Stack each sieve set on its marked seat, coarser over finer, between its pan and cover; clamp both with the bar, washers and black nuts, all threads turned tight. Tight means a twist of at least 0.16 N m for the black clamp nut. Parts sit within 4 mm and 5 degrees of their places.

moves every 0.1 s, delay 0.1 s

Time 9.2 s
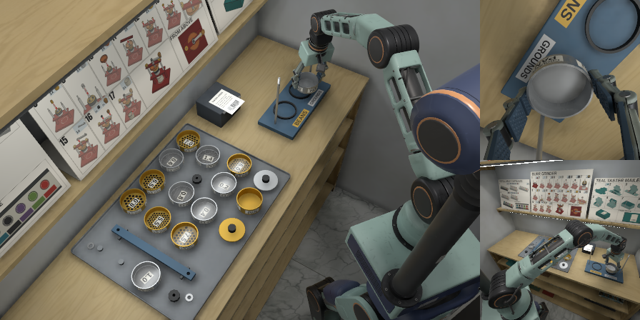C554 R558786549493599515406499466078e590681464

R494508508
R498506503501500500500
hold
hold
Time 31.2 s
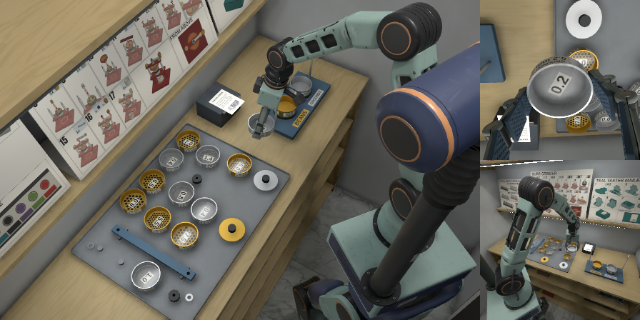C554 R519762479483598505468500405079e581640428

R539510535500519499500
R538512534500519499500
R538513535501519500500
R537513536501518500500
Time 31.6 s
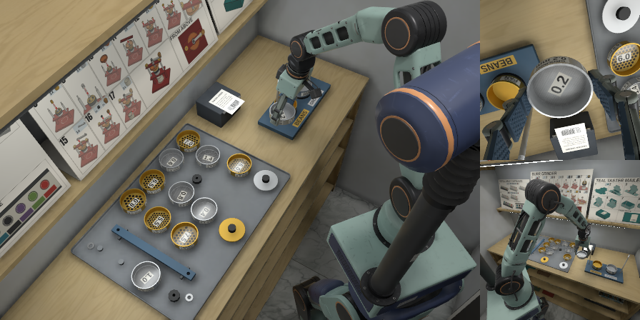C554 R535767495485598509442499418079e585642433

R537512537500518499500
R537513538500518499500
R535513539501518500500
R533512540501517500500
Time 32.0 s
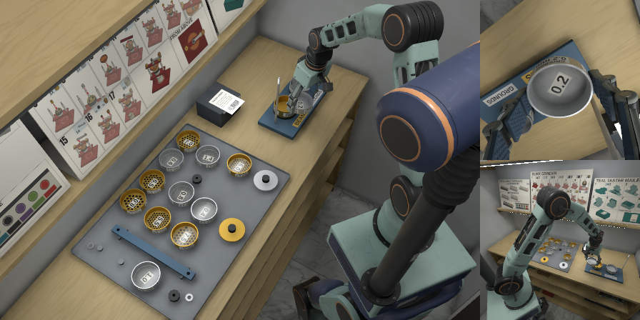C554 R551773511488599513422499437079e587647440

R530512542501516500500
R526512544501515499500
R516510547501514499500
R504507547501513500500
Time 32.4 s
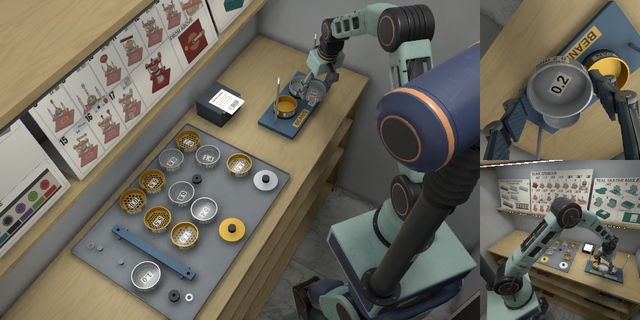C554 R564778531492599515410499457079e588656450

R491505542501511500500
R483503535501509500500
R481503528501506499500
R485505521501503500500
